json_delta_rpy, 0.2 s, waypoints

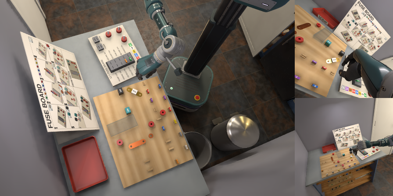R 432 -295 101, 3 -5 -100, 67 -74 6, 6, tips 15 32 124, 15 62 125, 6 44 75, -10 40 66, -21 39 60. Base. Camera 839 -220 1045, -32 -3 -95, -33 94 8

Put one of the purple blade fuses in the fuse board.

{"arm": {"position": {"x": 33.1, "y": 41.9, "z": -1.4}, "rotation": {"roll": 0.2, "pitch": -0.2, "yaw": -0.5}, "grip": 0.05, "thumb": {"thumb_x": 0.0, "thumb_y": -0.4, "thumb_z": 0.0}, "index": {"index_x": 0.4, "index_y": -0.3, "index_z": 0.2}, "middle": {"middle_x": 0.0, "middle_y": 0.1, "middle_z": 0.0}, "ring": {"ring_x": -0.1, "ring_y": -0.5, "ring_z": -0.8}, "little": {"little_x": 0.3, "little_y": 0.0, "little_z": 0.0}}, "base": {"forward": -0.2, "left": -0.1, "turn_left": 0.0}}
